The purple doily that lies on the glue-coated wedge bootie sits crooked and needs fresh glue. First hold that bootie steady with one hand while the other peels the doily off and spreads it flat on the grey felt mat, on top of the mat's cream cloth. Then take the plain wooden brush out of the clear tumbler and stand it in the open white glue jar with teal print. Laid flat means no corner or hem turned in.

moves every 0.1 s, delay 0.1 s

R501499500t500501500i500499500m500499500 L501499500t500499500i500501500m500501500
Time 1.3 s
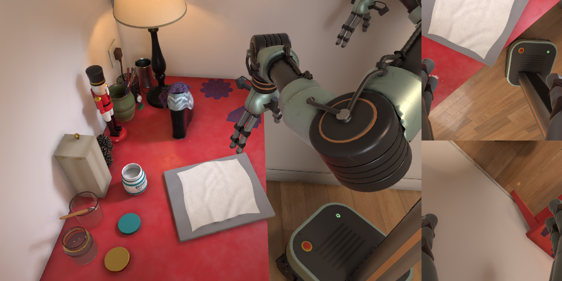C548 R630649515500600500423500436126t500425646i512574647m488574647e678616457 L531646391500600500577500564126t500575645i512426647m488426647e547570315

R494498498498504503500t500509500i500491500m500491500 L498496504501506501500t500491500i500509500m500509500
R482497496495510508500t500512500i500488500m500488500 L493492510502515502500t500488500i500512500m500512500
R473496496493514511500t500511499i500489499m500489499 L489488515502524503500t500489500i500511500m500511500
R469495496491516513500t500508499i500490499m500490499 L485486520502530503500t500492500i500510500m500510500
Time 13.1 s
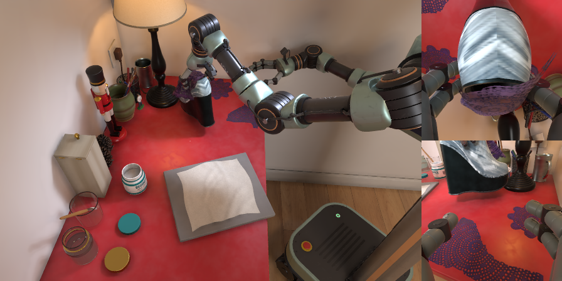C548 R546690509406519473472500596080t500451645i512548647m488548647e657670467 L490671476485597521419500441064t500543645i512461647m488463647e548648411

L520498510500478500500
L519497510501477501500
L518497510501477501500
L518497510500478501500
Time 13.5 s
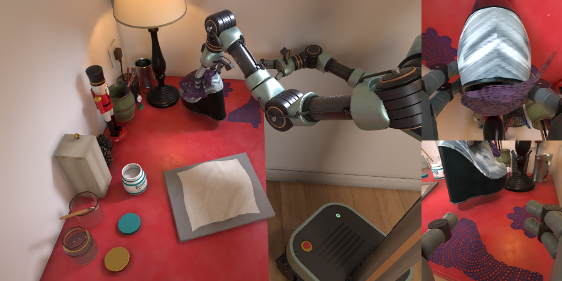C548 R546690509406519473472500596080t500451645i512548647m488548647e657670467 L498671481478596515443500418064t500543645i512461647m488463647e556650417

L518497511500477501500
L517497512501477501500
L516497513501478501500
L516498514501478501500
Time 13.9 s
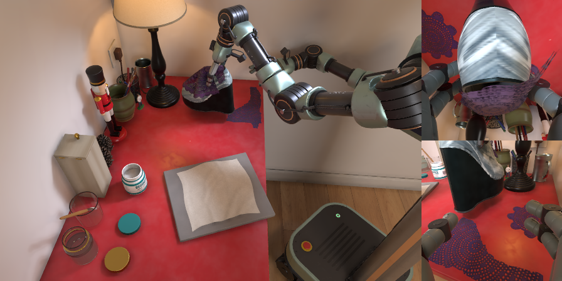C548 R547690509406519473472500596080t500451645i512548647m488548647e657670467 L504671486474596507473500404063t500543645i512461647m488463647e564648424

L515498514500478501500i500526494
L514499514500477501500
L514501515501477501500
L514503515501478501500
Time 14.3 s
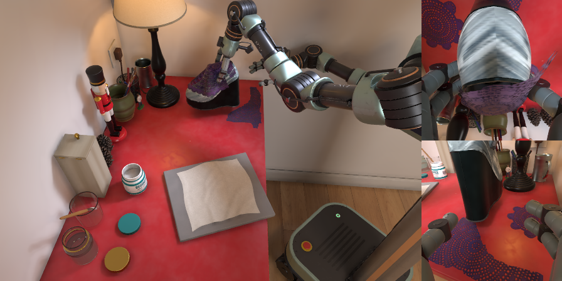C548 R547690509406519473472500596080t500451645i512548647m488548647e657670467 L510672492472596498507500400063t500543645i512461647m488464647e568642430

L513505515500479501500
L511507514500480501500
L508510511500485501500
L505512505501491500500
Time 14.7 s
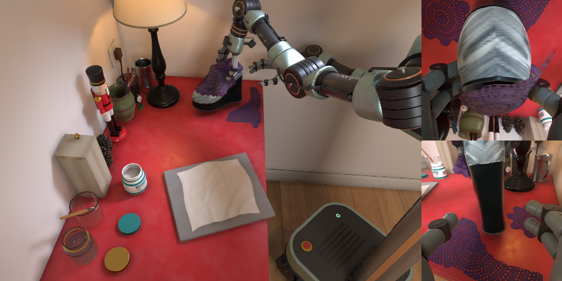C548 R547690509406519473472500596080t500451645i512548647m488548647e657670467 L514676498472596490534500406063t500543645i512461647m488464647e568635435

L503512501501496500500
L501512499
L501507499
Lt500468492i500526494m500525494
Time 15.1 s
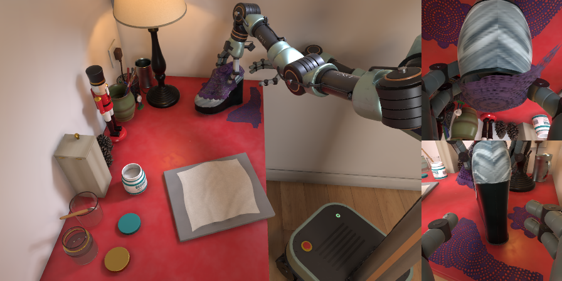C548 R547689509406519473472500596080t500451645i512548647m488548647e657670467 L514680500472595490537501407061t500541645i512462646m488464646e568634435

Li500526495
hold
hold
hold
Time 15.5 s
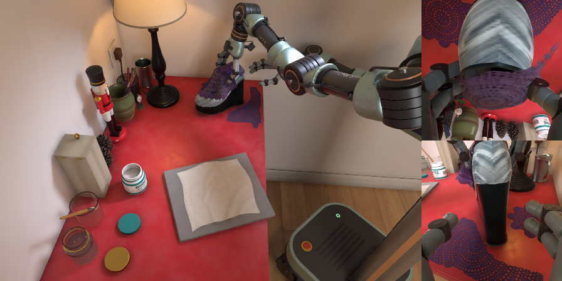C548 R547690509406519473472500596080t500451645i512548647m488548647e656670467 L514680500472595490537502407061t500541645i512462646m488464646e568634435

hold
hold
hold
hold
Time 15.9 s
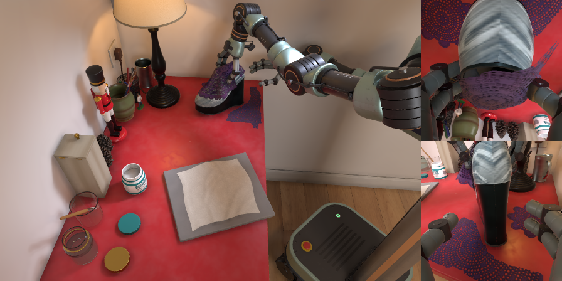C548 R547690509406519473472500596080t500451645i512548647m488548647e656670467 L514680500472595490537502407061t500541645i512462646m488464646e568634435

hold
hold
hold
hold
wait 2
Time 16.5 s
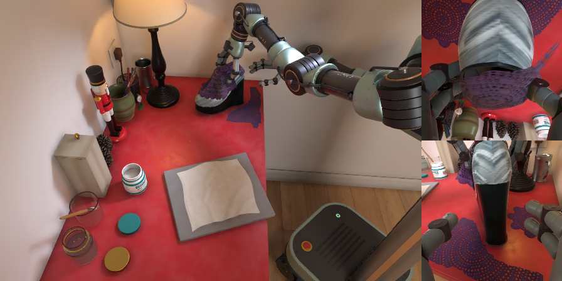C548 R547689509406519473472500596080t500451645i512548647m488548647e656670467 L514680500472595490537502407061t500541645i512462646m488465646e568634435

hold
hold
hold
hold
R491503499501497497500 Lt500471494i500523496m500521496
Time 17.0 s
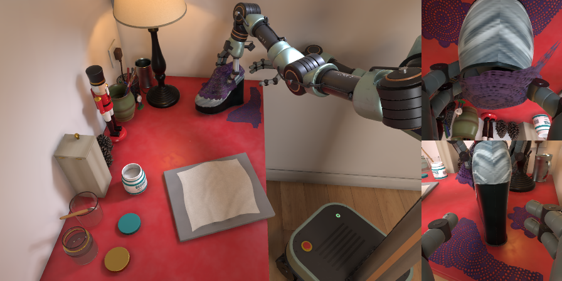C548 R547689509406519473472500596080t500451645i512548647m488548647e656670467 L514680499472595490537501407061t500541645i512462646m488465646e568634435

R481506499501495495500 L502503498t500486499i500510500m500508500
R476506498502494494500 Lt500505501i500493501m500490501
R477508496502494494500 L502502499t500512500i500485500m500483500
R480506495501496496500 L502501499t500514500i500484499m500481499
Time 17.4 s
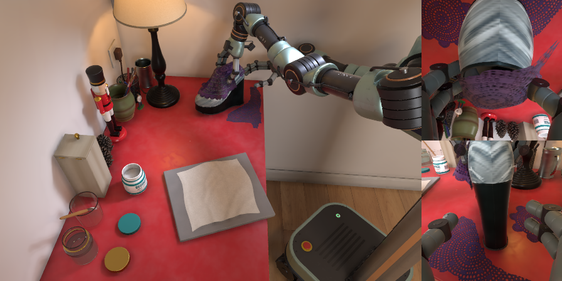C548 R539692508409526467465500594080t500451645i512548647m488548647e647663474 L514680499472596490537501407067t500543646i512459647m488460647e568634436

R483505494501498498500 L501497499t500510500i500489499m500489499
R485504493 Lt500503500i500497500m500496500
R484503493 L502496499
R484504493 L505486500m500501500
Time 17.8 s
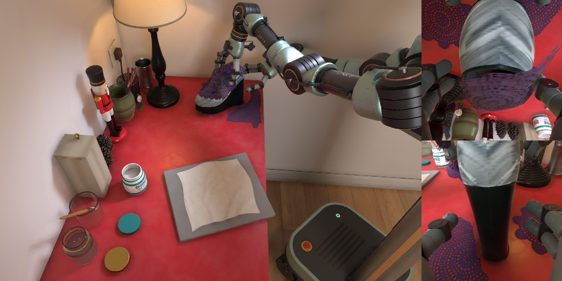C548 R531695506411528464463500593080t500451645i512548647m488548647e641656477 L514680500473596490537501407091t500555646i512446647m488446646e568633436

R487504493t500505500i500496500m500496500 L508472502
R493502495t500513500i500488500m500488500 L512460503
Ri500488500m500488500 L514456502501500500500t500495500i500504500m500504500
Rt500511500i500488500m500488500 L509468496506501499500t500490500i500510500m500505500
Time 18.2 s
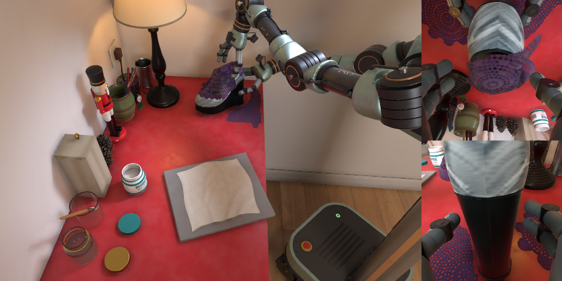C548 R526697504411529464463500593065t500459645i512541647m488541647e637652479 L518668501473596490537501407090t500554645i512447647m488447646e570630438

Rt500511500i500488500m500488500 L503481490512503498500i500505500m500505500
Rt500499500i500501500m500492500 L498493483516504497500t500499500i500505500m500505500
Rt500508499i500494499m500495499 L495498480519505496500t500502500i500504500m500505500
R501498498t500518496i500487497m500489497 L494501478521505496500t500501500m500505500
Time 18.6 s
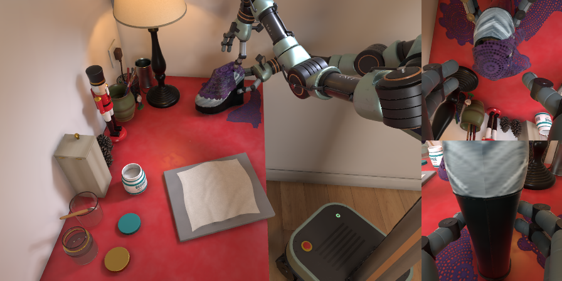C548 R526697504411529464463500593056t500462646i512536647m488534647e637652479 L519661497476596510533518407076t500547646i512454647m488453646e571644431

Rt500527493i500481496m500483496 L493502478522505497500t500498500i500502500m500503500
Rt500525493 L493504477522506497500t500501500m500501500
Rt500526493i500480496m500481496 L494505477522506497500t500496500i500504500m500504500
L495507477522505498500t500498500i500502500m500503500
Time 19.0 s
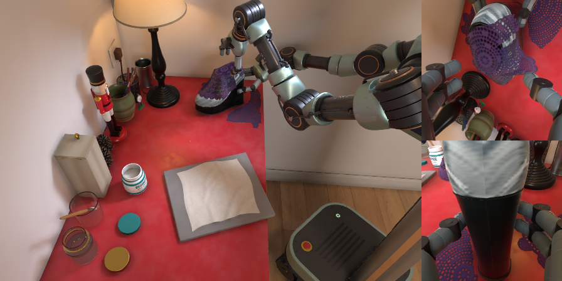C548 R526697504411529464463500593053t500464645i512535647m488534647e637652479 L516662489482589542527545415073t500547646i512457647m488457646e566660413

L497511475523505499500t500490500i500505500m500505500
L499515473523506501500t500489500i500505500m500505500
L501520471523506503500t500495500i500505500m500505500
L503524471523504505500t500496500i500505500m500505500
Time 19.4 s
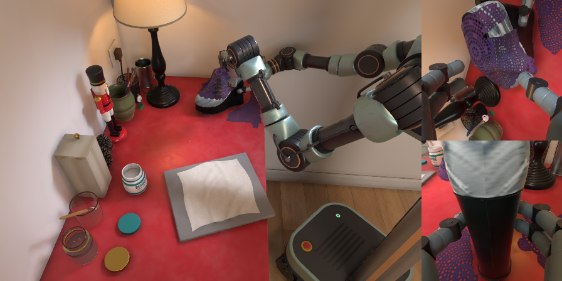C548 R526697504411529464463500593053t500465645i512535647m488534647e637652479 L515667479486570570520571433058t500537646i512462647m488462646e562671380

L505529471522503507500t500496500i500503500m500502500
L506528474521502507500t500487498i500509499m500508499
L504522481518501506500t500497500i500502500m500502500
L502517487516500505500t500503500
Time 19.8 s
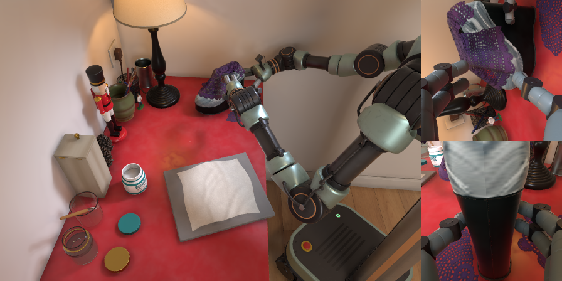C548 R526697504411529464463500593053t500465645i512535647m488534647e637652479 L516678468484544588511590457044t500529645i512469646m488468646e568672349

L501513492514499505500
L501510494513499504500t500503500
L501510495514499504500
L501509496514499504500
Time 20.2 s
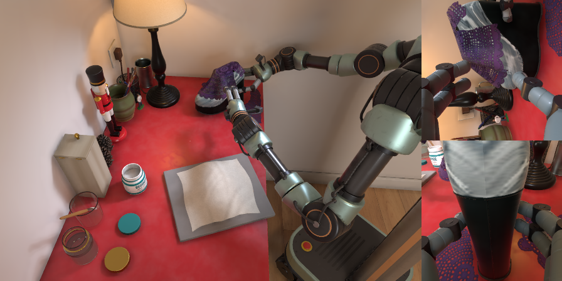C548 R526697504411529464463500593053t500465645i512535647m488534647e637652479 L516683465481524595505597476049t500534645i512467647m488467646e574672343

L500508498513498503500
L500507499513499503500
L501507499513499503500
L500506499514499503500
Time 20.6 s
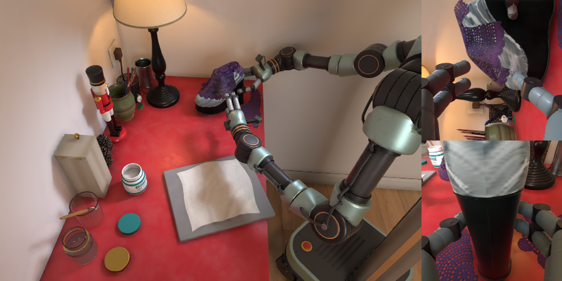C548 R526697504411529464463500593053t500465645i512535647m488534647e637652479 L516687464478505598501600495050t500534645i512467647m488467646e579674345

L500507500515498503500
L499504500512498503500
L500501499506499502500
L501499499
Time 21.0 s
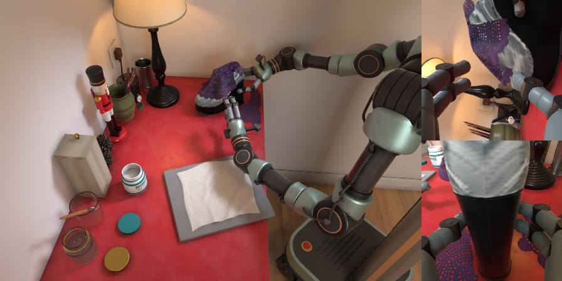C548 R526697504411529464463500593053t500465645i512535647m488534647e637652479 L515690464476486596497599513050t500534645i512467647m488467646e581676350

hold
hold
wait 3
L500499500
hold
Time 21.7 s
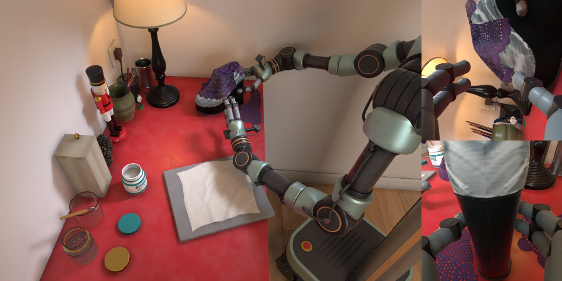C548 R526697504411529464463500593053t500465645i512535647m488534647e637652479 L515690463476486596497599513050t500534645i512467647m488467646e581676350

hold
L501498501
L499500511
L497501521
L496500523
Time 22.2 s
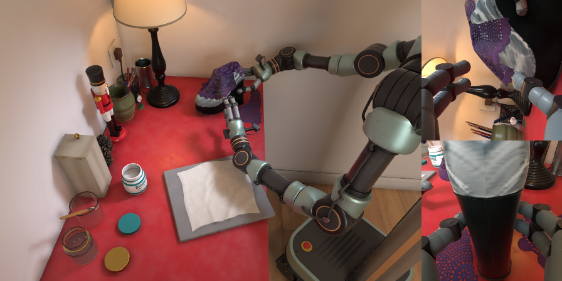C548 R526697504411529464463500593053t500465645i512535647m488534647e637652479 L514690467476486596497599514050t500534645i512467647m488467646e580677355

L497498519
L497497515
L497496514
L498494513
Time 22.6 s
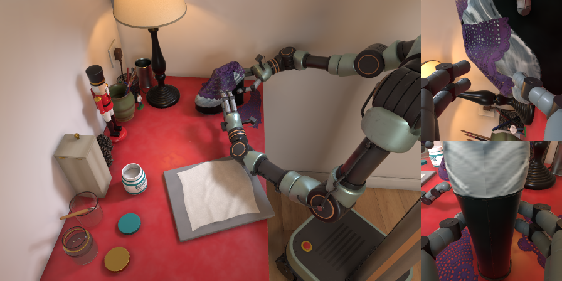C548 R526697504411529464463500593053t500465645i512535647m488534647e637652479 L512690475476486596497599514050t500534645i512467647m488467646e579678363

L499492511
L499493509
L499492507t500496500i500504500m500504500
L499494504t500495500i500505500m500505500
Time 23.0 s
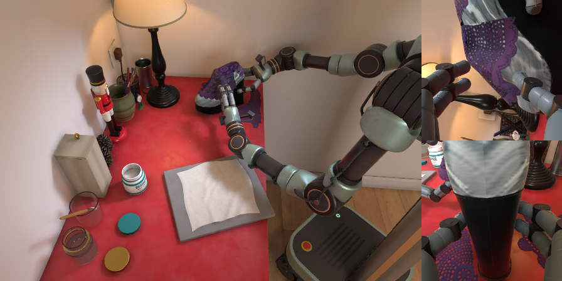C548 R526697504411529464463500593053t500465645i512535647m488534647e637652479 L511687479476486596497599514049t500534645i512467647m488467646e578678366

Lt500495500i500505500
L501498500t500495500i500505500m500505500
Lt500495500i500505500m500505500
L502497499t500495500i500505500m500505500
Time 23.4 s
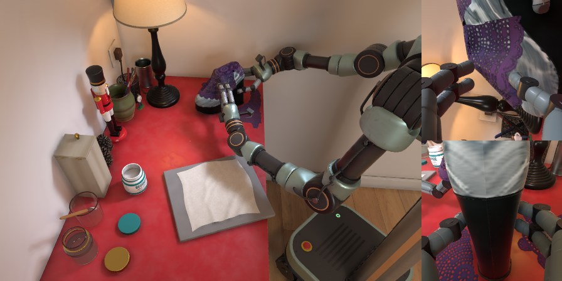C548 R526697504411529464463500593053t500465645i512535647m488534647e637652479 L511686480476486596497599513037t500527645i512473647m488473646e578678367

Lt500495500i500505500m500505500
L501497499t500495500i500505500m500505500
Lt500495500i500505500m500505500
L501498500t500495500i500505500m500505500
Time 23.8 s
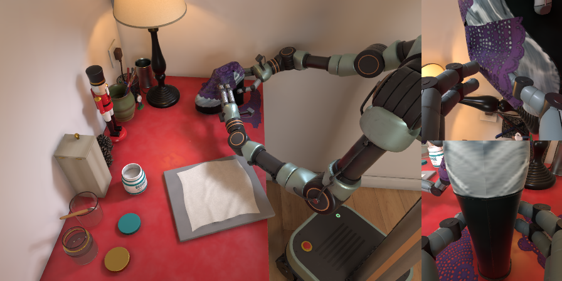C548 R526697504411529464463500593053t500465645i512535647m488534647e637652479 L511686480476486596497599513025t500521645i512479647m488479646e578678366

L501498500t500495500i500505500m500505500
Lt500495500i500505500m500505500
Lt500495500i500505500m500505500
Lt500495500i500506500m500505500
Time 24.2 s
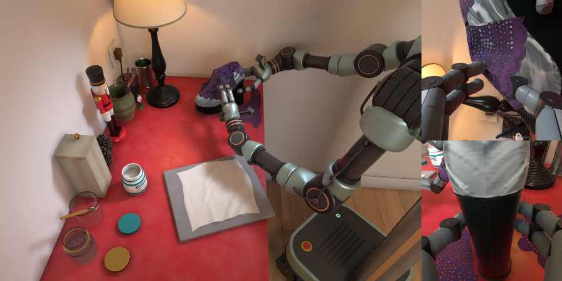C548 R526697504411529464463500593053t500465645i512535647m488534647e637652479 L511685480476486596497599513013t500515645i512485647m488485646e578678366

Lt500495500i500506500m500505500
Lt500495500i500506500m500505500
Lt500495500i500506500m500505500
Lt500495500i500506500m500505500
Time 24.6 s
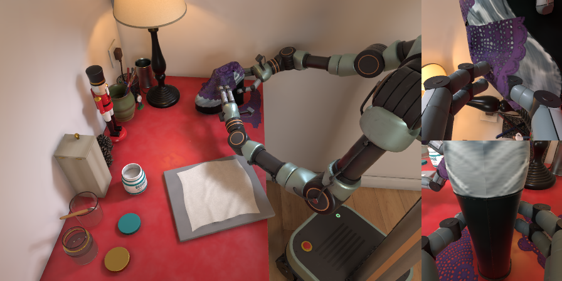C548 R526697504411529464463500593053t500465645i512535647m488534647e637652479 L511685480476486596497599513001t500509645i512492647m488490647e578678366

Lt500495500i500506499m500505500
Lt500495500i500506499m500505500
Lt500494500m500506500
Lt500497499i500503499m500502499
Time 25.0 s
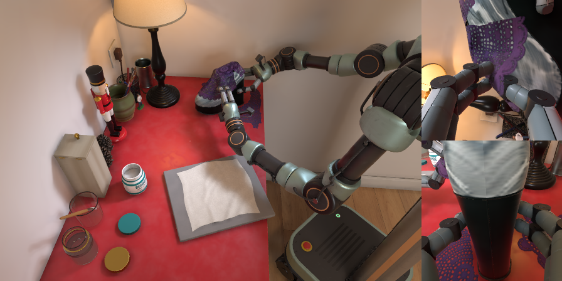C548 R526697504411529464463500593053t500465645i512535647m488534647e637652479 L511685480476486596497599513000t500506647i512495648m488494648e578678366

Lt500491496i500508497m500507497
Lt500486493i500512495m500512495
Lt500483492i500515494m500514494
Li500514494
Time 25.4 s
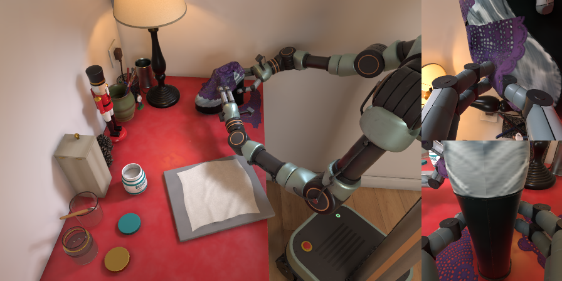C548 R526697504411529464463500593053t500465645i512535647m488534647e637652479 L511685480476486596497599513000t500505647i512496648m488494648e578678366

Lt500484492
hold
hold
hold
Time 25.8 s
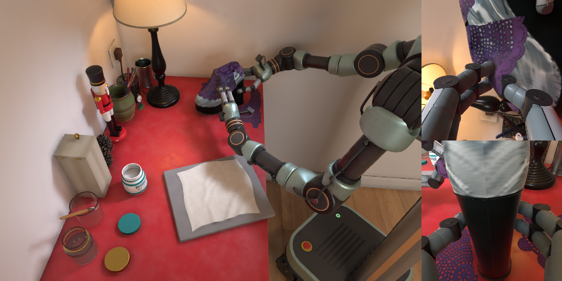C548 R526697504411529464463500593053t500465645i512535647m488534647e637652479 L511685480476486596497599513000t500505647i512496648m488495648e578678366

hold
hold
hold
L500488500497501500500
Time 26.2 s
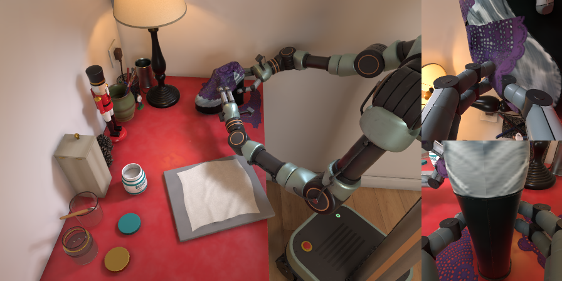C548 R526697504411529464463500593053t500465645i512535647m488534647e637652479 L511685480476486596497599513000t500505647i512496648m488495648e578678366

L500477501494503500500
L499473501492504500500
L499472501491505500500
L500471500490506500500
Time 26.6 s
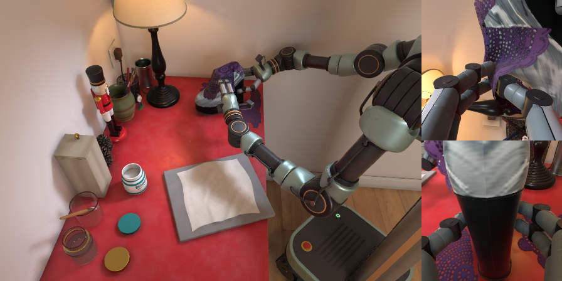C548 R526697504411529464463500593053t500465645i512535647m488534647e637652479 L511676481482497598497600503000t500505647i512496648m488495648e574676363

L500469499488506500500
L500468499486507500500
L500468499485508500500
L500468496484508500500
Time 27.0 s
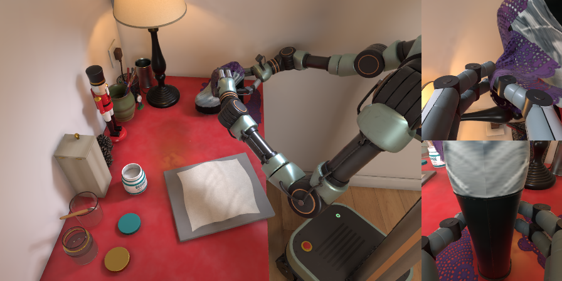C548 R526697504411529464463500593053t500465645i512535647m488534647e637652479 L510664481492516598496599484000t500505647i512497648m488495648e562672361

L500467493483508500500
L499466489481509500500
L498465484479510500500
L496468477477510501500
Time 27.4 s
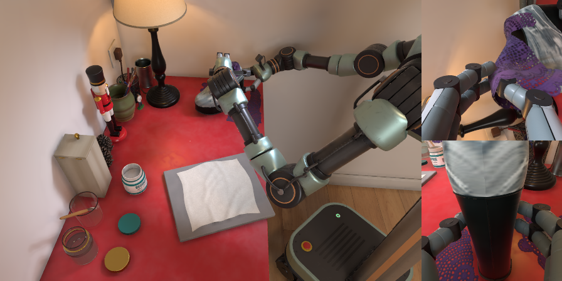C548 R526697504411529464463500593053t500465645i512535647m488534647e637652479 L510651476504542591493590458000t500505647i512497648m488495648e547662365

L495471471476510502500
L493483465476508506500
R502498499500500500500 L492494462476505509500
L492504461478502512500
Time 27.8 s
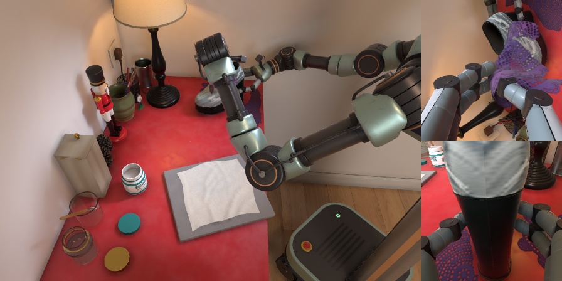C548 R526697504411529464463500593053t500465645i512535647m488534647e637652479 L506644462508571569481569431000t500505647i512497648m488495648e535651368

L492512463481501513500
L492516463483502514500
L492517464484505515500
L492517464485508514500
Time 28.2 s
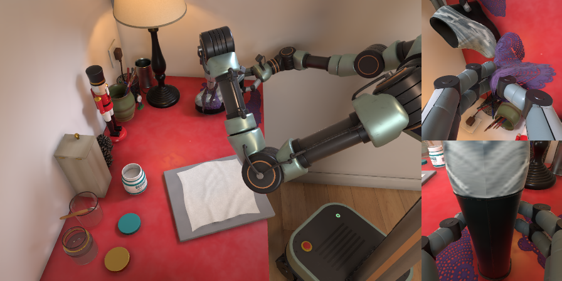C548 R526697504411529464463500593053t500465645i512535647m488534647e637652479 L502650446494587549467545417000t500505647i512497648m488495648e534649362

L491518463485512513500
L491517463486516512500
L491517464487518511500
L491516465487520510500
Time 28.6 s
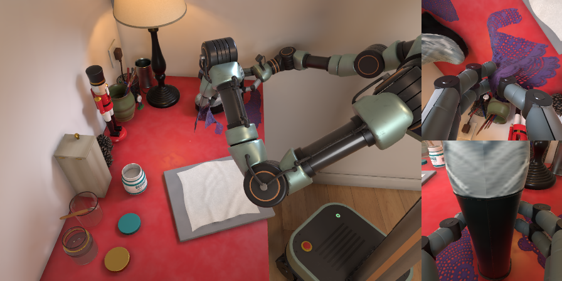C548 R526697504411529464463500593053t500465645i512535647m488534647e637652479 L497658430486593533443520420000t500505647i512497648m488495648e534645348

L491515466487522510500
L492515468487522509500
L493515468487521510500
L493514469487520511500
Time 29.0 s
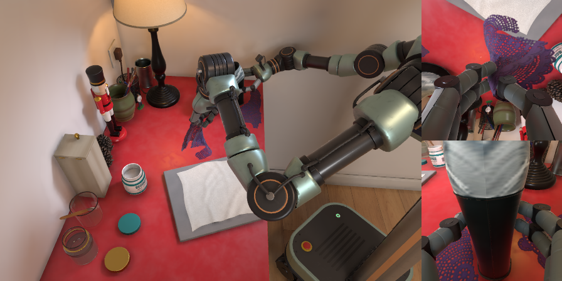C548 R526697504411529464463500593053t500465645i512535647m488534647e637652479 L493666416481596520420496441000t500505647i512497648m488495648e534636335

L493514470486520511500
L492514471485519511500
L493514471484517511500
L492515468482515510500
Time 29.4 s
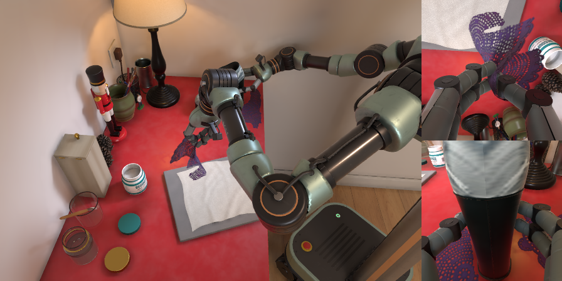C548 R526697504411529464463500593053t500465645i512535647m488534647e637652479 L489672403469595505409472469000t500505646i512497648m488495648e534625325

L491517467480513509500
L492514471482510507500
L495511477485507505500
L498505486
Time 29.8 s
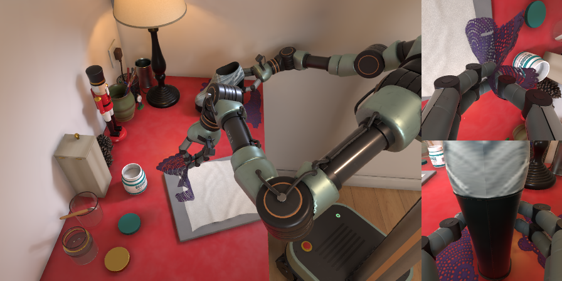C548 R526697504411529464463500593053t500465645i512535647m488534647e637652479 L485679391459590487409458492000t500505646i512497648m488495648e536627324

L501501494497501501500
hold
hold
L501498500
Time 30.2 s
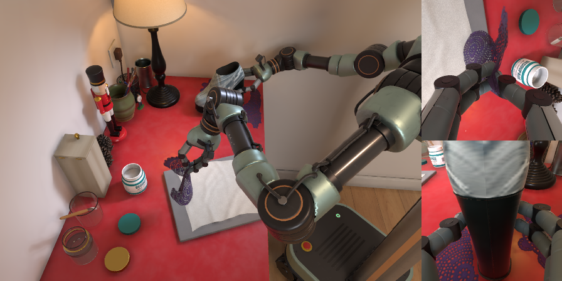C548 R526697504411529464463500593053t500465645i512535647m488534647e637652479 L485680390459590485410457494000t500505646i512497648m488495648e537628323

hold
hold
hold
hold
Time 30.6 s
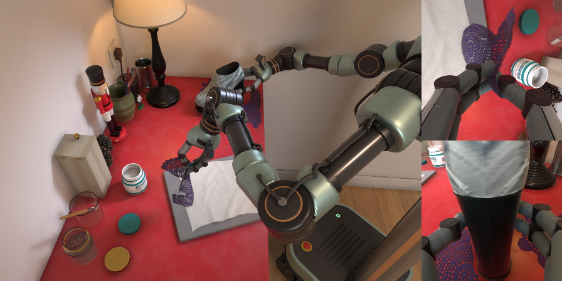C548 R526697504411529464463500593053t500465645i512535647m488534647e637652479 L485680390459590485410457494000t500505646i512497648m488495648e537629324

hold
hold
hold
hold
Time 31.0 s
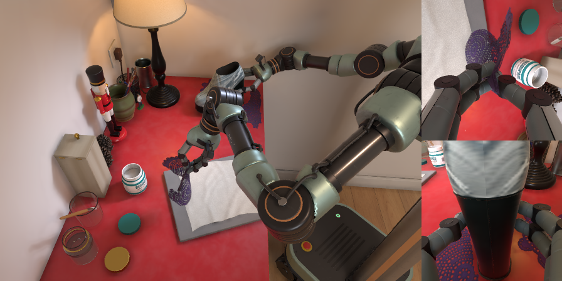C548 R526697504411529464463500593053t500465645i512535647m488534647e637652479 L485680390459590485410457494000t500505646i512497648m488495648e537629324

hold
hold
hold
hold
